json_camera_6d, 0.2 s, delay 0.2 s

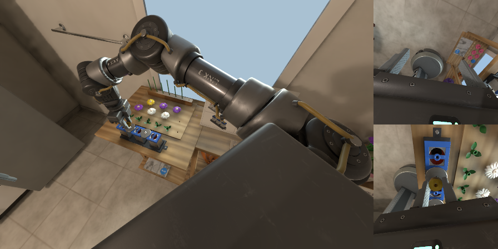R -301 -4 633, 0 59 81, 11 -81 58, 28. L -605 229 382, 0 59 81, 24 -78 57, 110. Base. Head -34 54. Camera 646, 0 -59 -81
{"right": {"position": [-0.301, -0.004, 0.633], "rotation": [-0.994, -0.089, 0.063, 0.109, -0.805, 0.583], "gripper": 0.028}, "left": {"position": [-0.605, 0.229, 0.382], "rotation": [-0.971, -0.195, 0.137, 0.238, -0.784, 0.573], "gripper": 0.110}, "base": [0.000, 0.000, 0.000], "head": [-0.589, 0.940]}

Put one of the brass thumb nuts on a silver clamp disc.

{"right": {"position": [-0.300, 0.001, 0.641], "rotation": [-0.994, -0.089, 0.062, 0.109, -0.805, 0.583], "gripper": 0.014}, "left": {"position": [-0.605, 0.229, 0.382], "rotation": [-0.971, -0.195, 0.137, 0.238, -0.784, 0.573], "gripper": 0.110}, "base": [0.000, 0.000, 0.000], "head": [-0.588, 0.940]}
